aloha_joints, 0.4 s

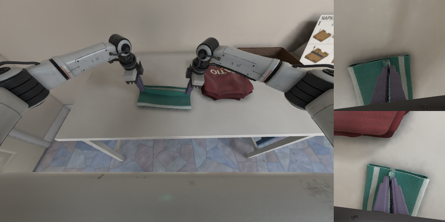R joints 77 26 -83 76 -105 79 -38, 583 -118 854, 16 10 -98, -99 5 -16, 4. L joints 78 25 -82 68 -102 77 -51, 608 142 854, 15 -11 -98, 99 -5 16, 5. Torso joints 354. Base. Head 0 56. Camera 141 0 1311, 56 0 -83, 0 -100 0
[1.361, 0.445, -1.434, 1.187, -1.779, 1.352, -0.897, 0.04, 1.348, 0.451, -1.442, 1.326, -1.835, 1.372, -0.660, 0.04, 0.354, 0.000, 0.000, 0.000, 0.001, 0.975]

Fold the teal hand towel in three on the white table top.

[1.335, 0.418, -1.443, 1.129, -1.801, 1.304, -0.924, 0.00, 1.323, 0.435, -1.455, 1.283, -1.864, 1.325, -0.680, 0.00, 0.354, 0.000, 0.000, 0.000, 0.001, 0.975]
